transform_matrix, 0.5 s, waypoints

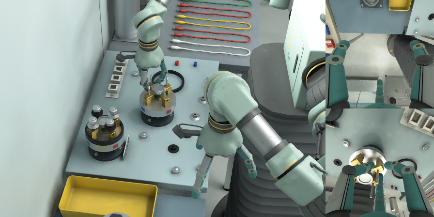R 515 -111 119, -2 -1 -100, -30 -95 1, 27, tips 0 -23 147, 18 10 147, -19 11 147. L 329 412 329, 0 0 -100, 45 -89 0, 142, tips 0 82 147, 71 -41 147, -71 -41 147. Base. Camera 429 1178 1266, 2 -71 -70, -100 -5 2
right matrix: 0.954 -0.300 -0.023 0.515 -0.301 -0.954 -0.006 -0.111 -0.021 0.012 -1.000 0.119; gripper: 0.027; thumb: 0.000 -0.023 0.147; index: 0.018 0.010 0.147; middle: -0.019 0.011 0.147
left matrix: 0.895 0.447 -0.003 0.329 0.447 -0.895 0.002 0.412 -0.002 -0.003 -1.000 0.329; gripper: 0.142; thumb: 0.000 0.082 0.147; index: 0.071 -0.041 0.147; middle: -0.071 -0.041 0.147
base: 0.000 0.000 0.000

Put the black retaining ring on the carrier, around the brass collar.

right matrix: 0.954 -0.300 -0.022 0.515 -0.300 -0.954 -0.006 -0.111 -0.020 0.012 -1.000 0.141; gripper: 0.036; thumb: 0.000 -0.025 0.147; index: 0.022 0.013 0.147; middle: -0.022 0.013 0.147
base: 0.000 -0.001 0.000
